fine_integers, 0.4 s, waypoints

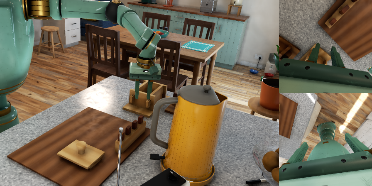R 345 -44 448, 0 0 -100, 0 -100 0, 110. L 384 621 129, -1 0 -100, -15 -99 0, 33. Base. Camera 1275 375 568, -88 23 -42, 22 97 8
34512,-4411,44757,31409,19,-45,11000,38441,62106,12885,31297,-2348,-160,3287,0,0,0

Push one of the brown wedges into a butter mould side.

34557,-4414,44738,31414,16,-68,11000,44841,60425,11772,29701,-10426,-133,3587,4,12,-4
